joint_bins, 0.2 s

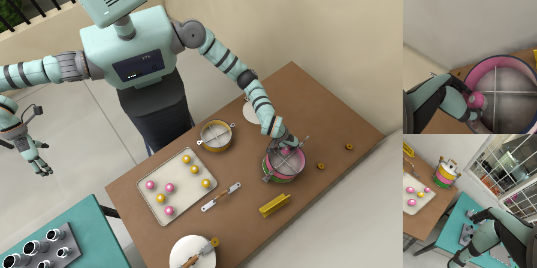R joints -32 92 66 129 117 -91 62, 367 -389 334, 0 0 -100, 100 0 0, 81, tips 13 -10 103, 18 89 104, 3 90 105. L joints 43 43 -9 83 53 -124 112, 581 445 116, 0 0 -100, -43 -90 0, 19, tips 13 -17 104, 13 -60 105, 6 -37 55. Torso joints 221. Base. Camera 794 34 1020, -41 11 -90, 36 93 -6

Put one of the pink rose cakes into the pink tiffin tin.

128 128 128 128 128 128 128 255 128 128 128 128 128 128 128 128 128 128 128 128 128 128 127 128 14 128 128 128 128 128 128 128 128 128 128 128 128 128
